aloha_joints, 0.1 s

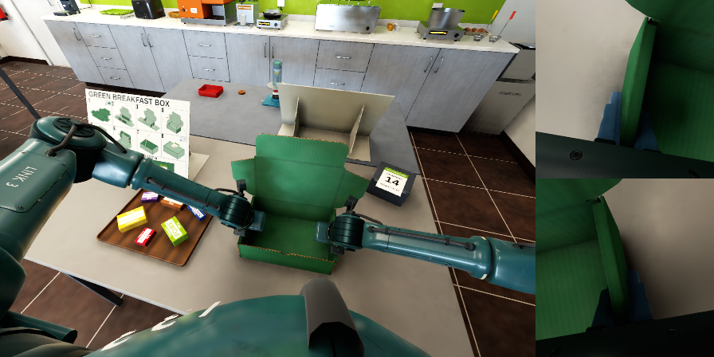R joints 61 29 -99 99 31 -68 86, 473 -94 26, 47 0 -88, 1 -100 1, 9. L joints 80 33 -123 103 37 -55 98, 471 151 25, 45 1 -89, 0 -100 -1, 9. Torso joints 492. Base. Head 12 45. Camera 107 17 602, 69 15 -71, 21 -98 0
[1.390, 0.572, -2.153, 1.793, 0.642, -0.960, 1.718, 0.08, 1.068, 0.514, -1.731, 1.731, 0.541, -1.195, 1.502, 0.08, 0.492, 0.000, 0.000, 0.000, 0.211, 0.786]

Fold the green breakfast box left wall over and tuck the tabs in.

[1.391, 0.576, -2.145, 1.812, 0.625, -0.973, 1.733, 0.24, 1.069, 0.521, -1.729, 1.753, 0.528, -1.207, 1.513, 0.24, 0.491, 0.000, 0.000, 0.000, 0.208, 0.784]
